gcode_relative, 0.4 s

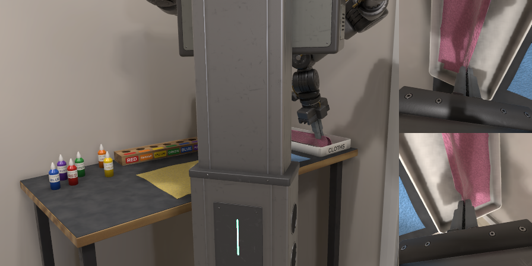R 542 -78 60, 30 -19 -94, 79 -49 35, 2. L 634 70 59, 30 -19 -93, -79 49 -36, 2. Base. Camera -951 -246 425, 90 37 -23, 37 -93 -4

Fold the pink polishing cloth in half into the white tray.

T1 G91 G1 X-11.4 Y6.8 Z-17.1 A0.2 B0.4 C0.1 S0.0
T2 G91 G1 X-10.8 Y6.6 Z-17.1 A0.2 B0.5 C0.0 S0.0
